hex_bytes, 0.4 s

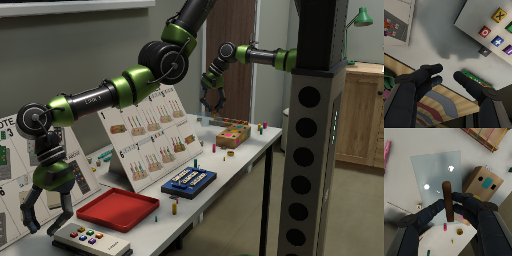R 90 471 1690, 5 100 8, 99 -6 12, 9, tips 0 -12 145, 12 13 147, -12 14 146. L -326 511 836, -22 94 -27, 98 21 -6, 18, tips 0 18 146, 12 -17 147, -12 -16 146. Base. Camera 604, 0 31 95, 100 -1 0

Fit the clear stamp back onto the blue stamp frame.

4A087D7027EC7CD2D9FFF800800800800800800800800800800800800800800800DB6800800800800800800800800800800800800
